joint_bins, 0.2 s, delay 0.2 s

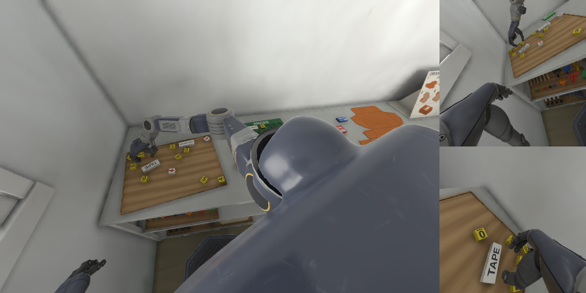R joints 21 68 -90 42 102 -45 -57, 648 -98 74, 9 -5 -99, 44 90 0, 46, tips 15 16 124, 24 78 125, 6 77 125, -10 41 65, -22 39 58. L joints 23 -27 4 142 27 -88 -40, 280 211 153, 0 0 -100, -94 33 0, 96, tips 15 12 123, 21 -106 124, 4 -106 125, -13 -107 122, -28 -104 102. Torso joints 632. Base. Head -47 52. Camera 85 -55 706, 42 -45 -79, -73 -69 0

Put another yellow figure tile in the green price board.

104 125 131 101 125 138 135 122 128 128 128 128 128 128 128 128 128 128 127 129 128 128 128 128 128 128 128 128 128 128 255 128 128 128 128 128 128 128 128 128 128 128 128 128 128 128 128 128 128 128 128 128
